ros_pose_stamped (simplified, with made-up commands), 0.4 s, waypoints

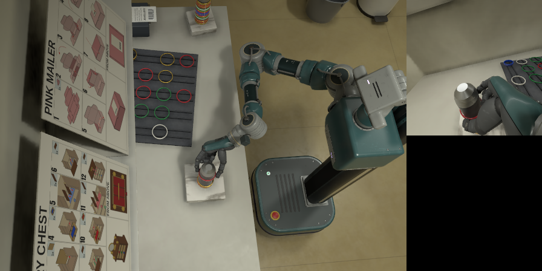R 527 60 138, 27 72 -64, 93 -36 0, 37, tips 15 10 124, 15 80 126, 6 44 68, -10 42 60, -22 40 54. Base. Camera 687 458 1514, -11 -36 -93, -99 10 8
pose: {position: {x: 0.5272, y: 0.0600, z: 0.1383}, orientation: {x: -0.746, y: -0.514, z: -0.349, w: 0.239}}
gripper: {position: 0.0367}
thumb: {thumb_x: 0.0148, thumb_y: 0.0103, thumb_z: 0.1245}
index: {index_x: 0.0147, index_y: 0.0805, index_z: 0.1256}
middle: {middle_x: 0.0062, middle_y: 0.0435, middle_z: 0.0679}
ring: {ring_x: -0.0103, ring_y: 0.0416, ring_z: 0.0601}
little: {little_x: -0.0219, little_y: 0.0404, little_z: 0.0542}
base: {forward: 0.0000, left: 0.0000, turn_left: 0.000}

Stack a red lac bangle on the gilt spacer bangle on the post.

pose: {position: {x: 0.5271, y: 0.0600, z: 0.0870}, orientation: {x: -0.747, y: -0.516, z: -0.347, w: 0.238}}
gripper: {position: 0.0222}
thumb: {thumb_x: 0.0144, thumb_y: 0.0157, thumb_z: 0.1243}
index: {index_x: 0.0155, index_y: 0.0760, index_z: 0.1252}
middle: {middle_x: 0.0062, middle_y: 0.0435, middle_z: 0.0682}
ring: {ring_x: -0.0095, ring_y: 0.0410, ring_z: 0.0608}
little: {little_x: -0.0213, little_y: 0.0403, little_z: 0.0549}
base: {forward: 0.0005, left: -0.0007, turn_left: -0.001}
